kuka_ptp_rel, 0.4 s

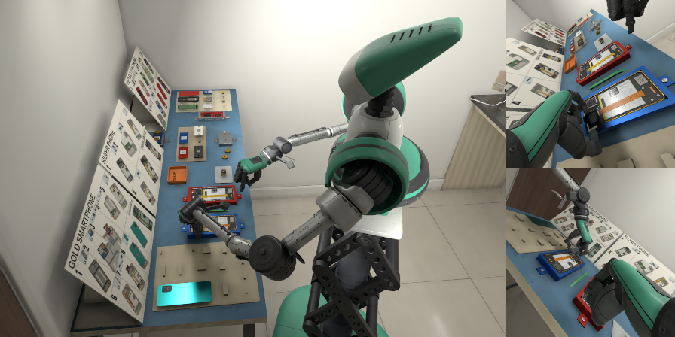R joints -2 46 -28 116 52 -25 -16, 417 -103 925, 31 31 -90, 65 62 43, 0, tips 21 44 80, 18 47 124, 6 44 74, -10 40 66, -22 39 59. L joints 45 34 -59 77 73 -50 -33, 522 102 882, 0 0 -100, -51 86 0, 21, tips 16 -22 107, 17 -70 108, 7 -45 66, -10 -42 59, -22 -41 54. Torso joints 384. Base. Camera 88 1031 1941, 19 -76 -62, -97 -26 2

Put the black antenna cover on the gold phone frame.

R: PTP_REL {A1 -0.07, A2 -0.05, A3 0.05, A4 0.08, A5 -0.16, A6 -0.05, A7 0.08}
L: PTP_REL {A1 2.38, A2 -5.02, A3 0.34, A4 -8.60, A5 6.18, A6 -3.53, A7 -13.82}
L: GRIP(5.3)
